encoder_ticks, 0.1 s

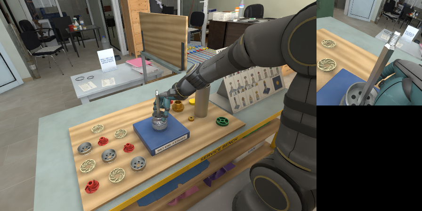R joints 2 0 -3 127 58 29 -45, 464 65 889, -2 42 -91, 100 3 0, 33, tips 12 7 105, 12 67 105, 5 38 52. Torso joints 430. Base. Camera 7 295 1273, 74 -37 -56, -49 -87 -7
2075,2047,2012,3489,2705,2376,1539,33,12,7,105,12,67,105,5,38,52,430,0,0,2048

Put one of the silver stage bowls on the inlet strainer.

2075,2047,2012,3487,2702,2378,1542,32,11,6,105,12,67,105,5,38,52,430,0,0,2048
